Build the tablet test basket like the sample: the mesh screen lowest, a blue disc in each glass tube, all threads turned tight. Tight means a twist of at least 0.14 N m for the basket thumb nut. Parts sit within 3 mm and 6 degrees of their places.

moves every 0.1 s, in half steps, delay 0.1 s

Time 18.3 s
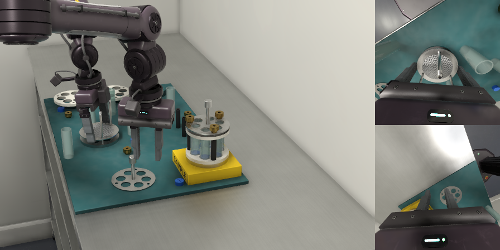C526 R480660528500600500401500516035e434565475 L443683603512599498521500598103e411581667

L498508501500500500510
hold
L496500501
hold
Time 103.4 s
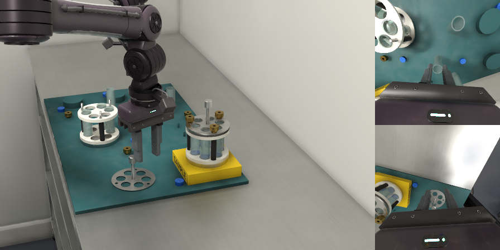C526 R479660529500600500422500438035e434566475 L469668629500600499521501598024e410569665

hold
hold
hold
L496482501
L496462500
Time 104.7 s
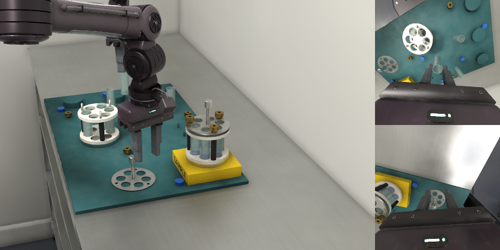C526 R479660528500600500422500438035e434565475 L458643615502600506521494598024e405550660

L437500427508500499500e512488451
L441504432506500500500e515498454
L453512447504500499500e515504460
L467522463504500499500
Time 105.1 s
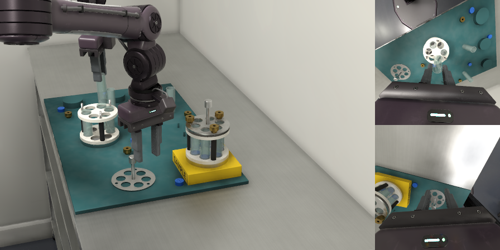C526 R479660528500600500422500438035e434565475 L445643598502599512521488597024e407546650

L481524484
L492518495
L496510501
hold
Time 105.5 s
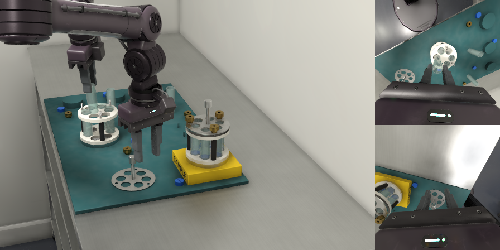C526 R479660529500600500422500438035e435565476 L441648593503599514521486597024e409549645

hold
hold
L498504501498500501500
L499508503
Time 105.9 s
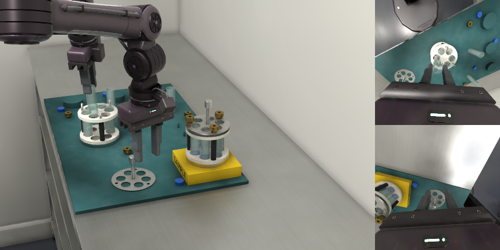C526 R479660529500600500422500438035e434565475 L440648593503599513521486597024e410549646

L497508503
L496506501497500499500
hold
L497500499496500501500
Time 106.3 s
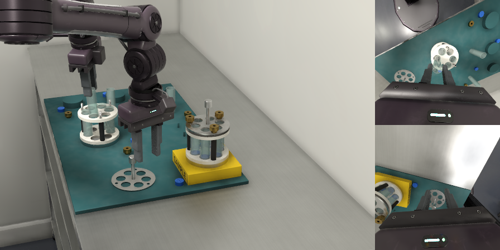C526 R479660529500600500422500438035e435565476 L440650593503599512521488597024e410550646

L498502505488500502500
L500504511482500502500
L500504511486500503500
L498500507492500503500
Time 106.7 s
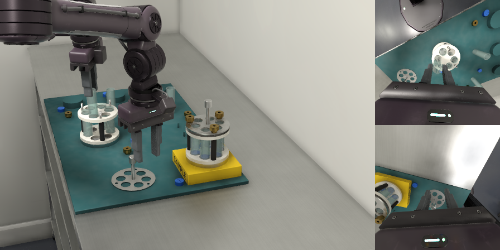C526 R479660528500600500422500438035e434565476 L441650594501600504521496598024e409552653

L498498501
hold
hold
hold
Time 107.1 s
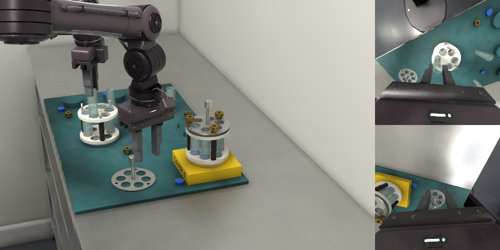C526 R479660529500600500422500438035e434565475 L441651594500600501521499598024e409553655

L497508503497500499500
L495518504496500500500
L495530504497500499500
L497538503
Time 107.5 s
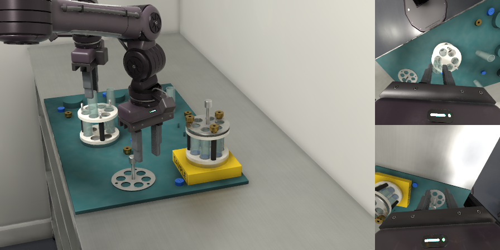C526 R479660529500600500422500438035e434565475 L441654595500600500521500598024e409555656

L498540501e511520494
L498538501e510518492
L496530501e509516495
L497522503e507514495
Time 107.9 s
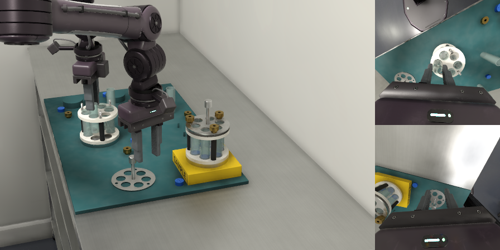C526 R479660528500600500422500438035e434565475 L441662595501600500521500598024e411559655

L499514503
L497510503
L496508501
L496506501
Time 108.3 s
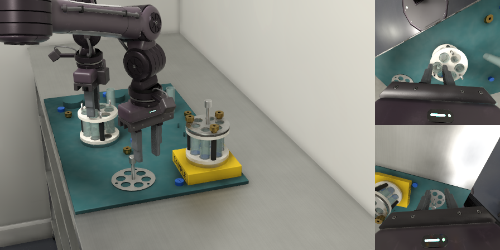C526 R479660529500600500422500438035e434566475 L441665595501600500521500598024e412561655

hold
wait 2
L498498501500500500510
L498498501500500500507
hold
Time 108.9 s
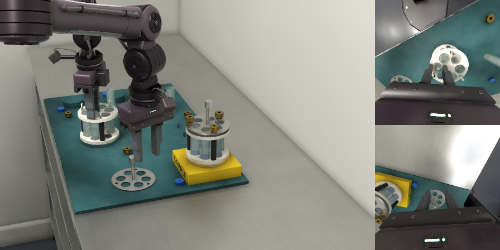C526 R479660529500600500422500438035e434566475 L441666595501600500521500598024e412561655

hold
hold
hold
L496490501
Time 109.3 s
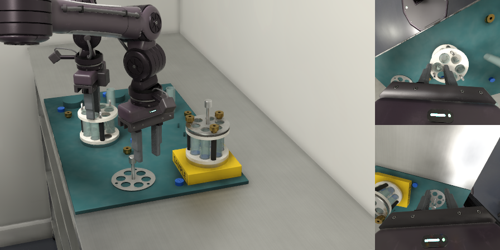C526 R479660529500600500422500438035e434566475 L441666595501600500521500598031e412561655

L496472501
L509466514500506500507
L530472536500516500500
L550482554500526500500e488482513
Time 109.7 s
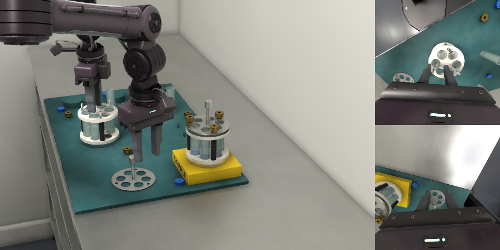C526 R479660528500600500422500438035e434566475 L443661597501600500524500597031e411559656

L560492565500534500500e491486510
L567496571500536500500e495492504
L567498571500536500500e499496498
L567498571500536500500e502498493
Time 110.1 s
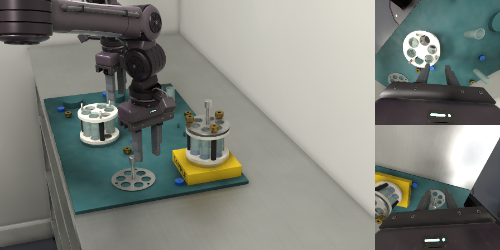C526 R479660529500600500422500438035e434565475 L457660611500600500547500588038e408556659

L566498569499536498500e507504489
L566498569501536497500e512522493
L567498571502536499500e518540496
L567500571500536500500e523550492
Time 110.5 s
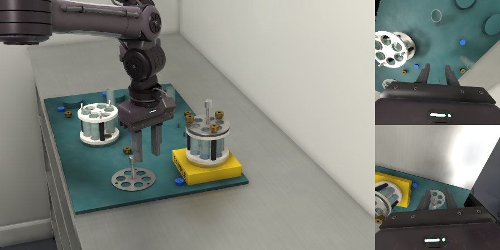C526 R479660528500600500422500438035e434565475 L472659627500600500570500572038e409557658

L564502568500536500500e523552483
L554506561502532499500e526554471
L543514548502526499500
L529518532499518498500
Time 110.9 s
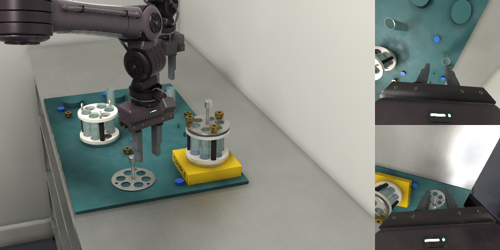C526 R480660529500600500422500438035e434565475 L486661641499600500585501553038e414567655

L513516517499510498500
L501512508
hold
hold
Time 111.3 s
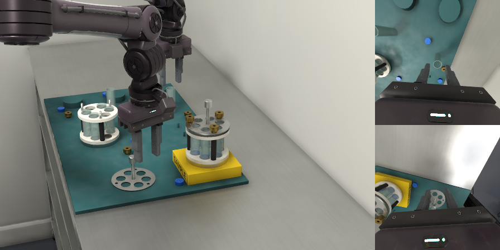C526 R479660529500600500422500438035e434565475 L490664644500600499588501547038e416572652

hold
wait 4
L492500503
hold
hold
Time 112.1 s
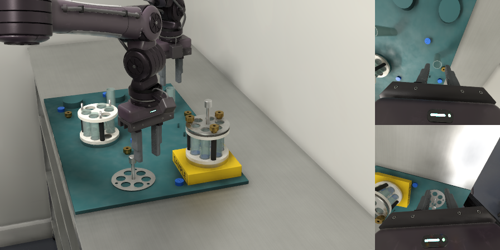C526 R479660529500600500422500438035e434565475 L490664644500600500588500547038e416572652

L496498500
L496504500
L494514502
L494520502
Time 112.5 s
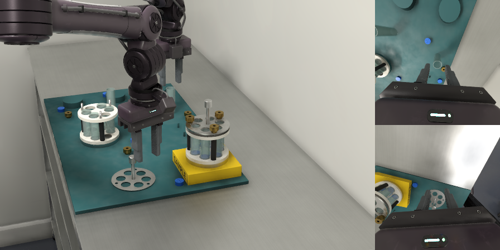C526 R479660529500600500422500438035e434565475 L490665644500600500588500547038e416572652

L494520502e507532489
L496518501
L494512502
L494504500
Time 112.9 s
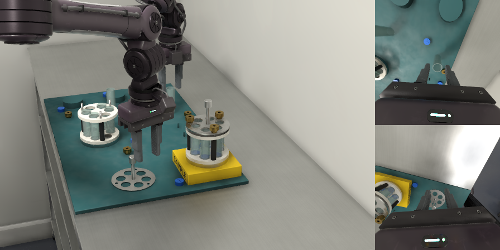C526 R479660529500600500422500438035e434565475 L490669644500600499588500547038e417576652

L494500500
hold
L496500500500500500477
hold
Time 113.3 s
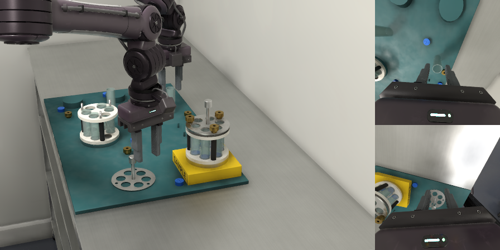C526 R479660529500600500422500438035e434565475 L490670644500600500588500547038e417577651

L494498502
hold
hold
hold
